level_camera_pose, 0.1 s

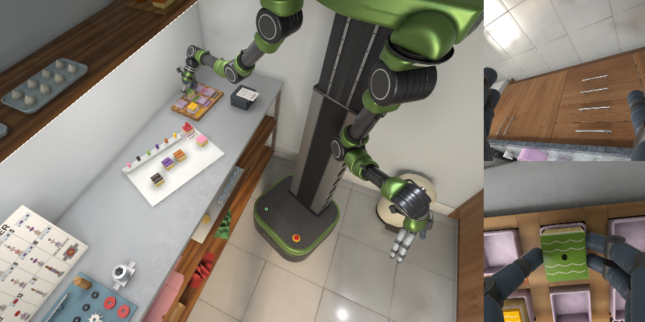R -344 1052 1293, -16 98 11, 53 -1 85, 39, tips 0 -28 145, 12 28 146, -12 28 147. L 532 904 301, 9 90 -42, 84 16 52, 126, tips 0 75 145, 12 -74 147, -12 -74 147. Base. Camera 1119, -2 81 59, 100 3 0
R414763573484598511553499585039t500500500i500500500m500500500 L633726325509590458584516552126t500500500i500500500m500500500 B500500500

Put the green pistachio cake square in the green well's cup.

R414765573484598511553499585036t500501500i500499500m500499499 L633726325508590458584516552126
